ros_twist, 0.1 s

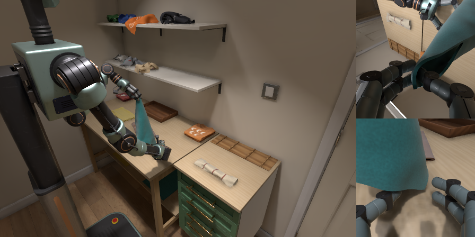R 488 14 43, 32 87 -37, 94 -35 0, 43, tips 0 -29 145, 12 31 146, -12 31 146. L 452 80 366, 41 -59 -69, 5 77 -63, 0, tips 0 7 143, 12 -7 145, -12 -6 145. Base. Camera -109 -893 816, 59 65 -48, 73 -68 -3

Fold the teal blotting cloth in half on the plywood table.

right_twist: {linear: {x: 0.008, y: 0.020, z: 0.000}, angular: {x: 0.00, y: 0.00, z: 0.00}}
right_gripper: {position: 0.037}
right_thumb: {thumb_x: 0.000, thumb_y: 0.012, thumb_z: 0.000}
right_index: {index_x: 0.000, index_y: 0.000, index_z: 0.000}
right_middle: {middle_x: 0.000, middle_y: -0.012, middle_z: 0.003}
left_twist: {linear: {x: 0.000, y: 0.000, z: 0.000}, angular: {x: 0.00, y: 0.00, z: 0.00}}
left_gripper: {position: 0.000}
left_thumb: {thumb_x: 0.000, thumb_y: 0.000, thumb_z: 0.000}
left_index: {index_x: 0.000, index_y: 0.000, index_z: 0.000}
left_middle: {middle_x: 0.000, middle_y: 0.000, middle_z: 0.000}
cmd_vel: {linear: {x: 0.000, y: 0.000}, angular: {z: 0.00}}
